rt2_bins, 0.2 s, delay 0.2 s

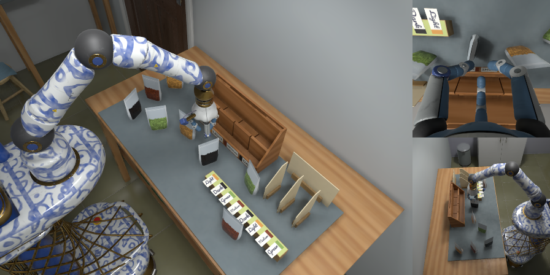R 535 -213 180, 1 0 -100, 53 85 0, 30, tips 0 -23 146, 20 11 147, -20 11 147. Base. Camera 51 -760 1078, 41 46 -79, 74 -67 0

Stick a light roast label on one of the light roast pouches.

0 133 154 128 128 128 84 200 128 128 128 128 128 128 128 128 128 128 128 128
